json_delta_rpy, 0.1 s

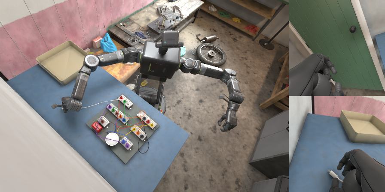R 527 -611 49, 21 -33 -92, -85 -52 0, 11, tips 18 29 106, 17 65 108, 6 43 74, -10 40 66, -21 39 60. L 535 440 192, 37 -21 -91, -93 0 -38, 11, tips 17 -29 106, 17 -65 108, 6 -44 74, -10 -40 66, -21 -39 59. Base. Camera 968 -122 1103, -53 4 -85, -13 98 13

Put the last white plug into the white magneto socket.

{"right": {"position": {"x": -2.1, "y": -2.8, "z": -3.7}, "grip": 0.12}}
